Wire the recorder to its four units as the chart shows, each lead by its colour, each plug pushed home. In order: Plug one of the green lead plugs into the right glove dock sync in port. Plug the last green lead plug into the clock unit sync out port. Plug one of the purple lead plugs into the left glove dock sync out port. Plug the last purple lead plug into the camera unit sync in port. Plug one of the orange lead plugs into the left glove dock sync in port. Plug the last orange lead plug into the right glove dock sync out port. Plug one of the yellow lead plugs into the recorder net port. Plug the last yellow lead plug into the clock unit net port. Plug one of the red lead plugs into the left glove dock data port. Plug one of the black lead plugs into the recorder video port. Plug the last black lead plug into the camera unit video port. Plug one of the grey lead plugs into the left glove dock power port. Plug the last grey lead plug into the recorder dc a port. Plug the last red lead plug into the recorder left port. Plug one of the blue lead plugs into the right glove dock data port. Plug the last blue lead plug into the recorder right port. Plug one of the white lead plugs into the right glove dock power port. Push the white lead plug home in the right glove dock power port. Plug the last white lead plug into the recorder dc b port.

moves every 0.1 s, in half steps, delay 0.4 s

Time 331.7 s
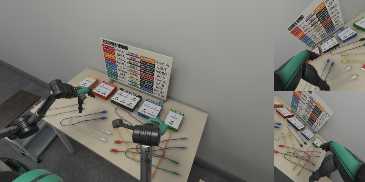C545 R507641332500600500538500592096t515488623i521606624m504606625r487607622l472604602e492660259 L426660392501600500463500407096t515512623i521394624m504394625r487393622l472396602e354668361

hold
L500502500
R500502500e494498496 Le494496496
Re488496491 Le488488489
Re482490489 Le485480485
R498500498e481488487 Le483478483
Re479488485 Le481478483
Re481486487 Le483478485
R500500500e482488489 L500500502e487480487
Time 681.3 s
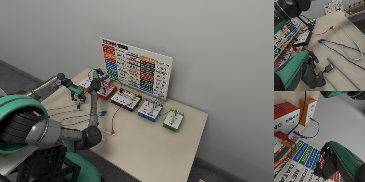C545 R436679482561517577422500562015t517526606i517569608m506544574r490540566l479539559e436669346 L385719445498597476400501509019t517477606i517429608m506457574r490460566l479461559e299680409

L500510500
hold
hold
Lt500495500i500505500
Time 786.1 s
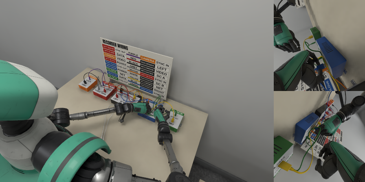C545 R539691409561507579421500561000t518536606i519558607m506544574r490540566l479539560e525642284 L509709430546534582413498549005t518468607i519440608m507455563r490456556l478458551e390672376

hold
hold
hold
hold
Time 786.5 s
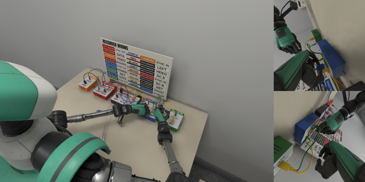C545 R538691409561507579421500561000t518536606i519558607m506544574r490540566l479539560e525642284 L507709427546534582413498549005t518468607i519441608m507455563r490456556l478458551e386674374

hold
hold
hold
hold
L500490498507500486500
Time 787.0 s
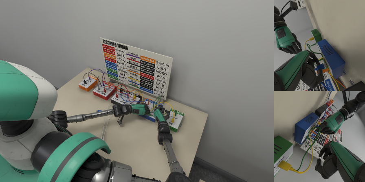C545 R539691409561507579421500561000t518536606i519558607m506544574r490540566l479539560e525642284 L507709427546534582413498549005t518468607i519441608m507455563r490456556l478458551e386674374

L500482498511502474500
L506488506509502478500t500491496i501510496
L511494519t500492496i501509496
L511506517
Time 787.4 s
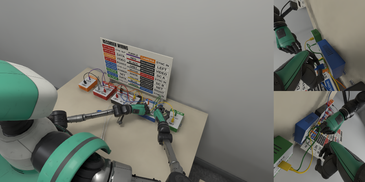C545 R539691409561507579421500561000t518536606i519558607m506544574r490540566l479539560e525642284 L507709427546534582413498549005t518468607i519441608m507455563r490456556l478458551e386675373

L506518508t501492496
L502518502
L498510498
L491502486
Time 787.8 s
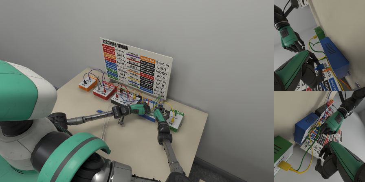C545 R538690409561507579421500561000t518536606i519558607m506544574r490540566l479539560e525642284 L508706428550524583414506550005t517468607i518441608m507455563r490456556l478458551e388675372

L481502473
L475500465
L474500465
L474500465
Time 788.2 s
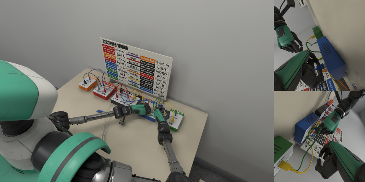C545 R539691409561507579421500561000t518536606i519558607m506544574r490540566l479539560e525642284 L509709429550524583414506550005t518468607i518441608m507455563r490456556l478458551e389675371

L475500465
L477500465
L477500467
L485500477
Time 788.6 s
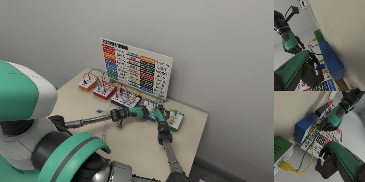C545 R539691409561507579421500561000t518536606i519558607m506544574r490540566l479539560e525642284 L504710422550524583414506550005t518468607i518441608m507455563r490456556l478458551e382679365

L494498490
L504490504
L511482517
L521462531
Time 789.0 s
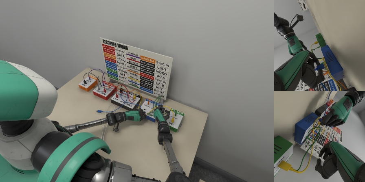C545 R539691409561507579421500561000t518536606i519558607m506544574r490540566l479539560e525642284 L499710415550524583414507550005t518468607i518441608m507455563r490456556l478458551e377682360

L526446539
L532434547t501490495i502511495
L530438547t501491495i502510495
L521460531
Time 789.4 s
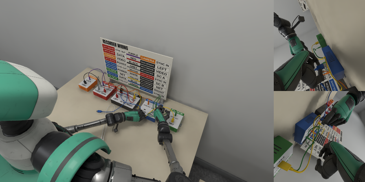C545 R539691409561507579421500561000t518536606i519558607m506544574r490540566l479539560e525642284 L500707417550524583414506550005t518468607i518441608m507455563r490456556l478458551e378681363

hold
hold
hold
hold
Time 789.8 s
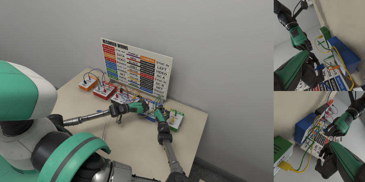C545 R539691409561507579421500561000t518536606i519558607m506544574r490540566l479539560e525642284 L507695426550524583414506550005t518468607i518441609m507455563r490456556l478458551e383676373

L500530500502500502500
L500558500504500506500
L500564498504500508500i502511494
L500546498502500506500t500491496i502510495
